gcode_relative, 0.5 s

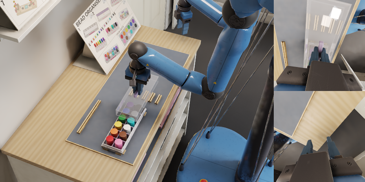R 404 -291 82, 0 0 -100, 70 -71 0, 46. L 428 230 115, 0 -1 -100, -100 0 0, 11. Base. Camera -40 1305 1344, 28 -63 -72, -92 -40 -1

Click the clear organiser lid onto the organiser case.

T2 G91 G1 X-2.8 Y123.2 Z-4.3 A-0.9 B-2.6 C-0.1 S0.0
